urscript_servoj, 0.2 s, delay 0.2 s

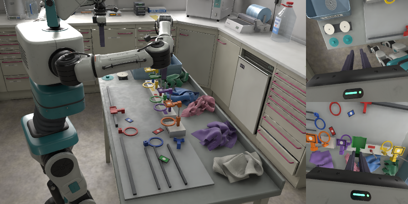R joints 99 26 -86 81 -84 99 -106, 521 -132 205, 1 -2 -100, 32 95 -1, 15. L joints 124 66 -104 109 -71 102 25, 400 330 255, 0 0 -100, -31 -95 0, 24. Torso joints 403. Base. Camera -183 -1126 738, 48 73 -49, 85 -53 3
servoj([1.7305, 0.4588, -1.5040, 1.4108, -1.4702, 1.7343, -1.8572]) # right
rq_move(224) # right
servoj([2.1670, 1.1440, -1.8141, 1.8963, -1.2476, 1.7797, 0.4406]) # left
rq_move(207) # left
set_torso([0.403])
set_base([0.000, 0.000, 0.0000])

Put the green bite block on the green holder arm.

servoj([1.7095, 0.4075, -1.5167, 1.3171, -1.5024, 1.7064, -1.9103]) # right
rq_move(255) # right
servoj([2.1666, 1.1449, -1.8141, 1.8952, -1.2468, 1.7794, 0.4390]) # left
set_base([0.000, 0.000, -0.0002])
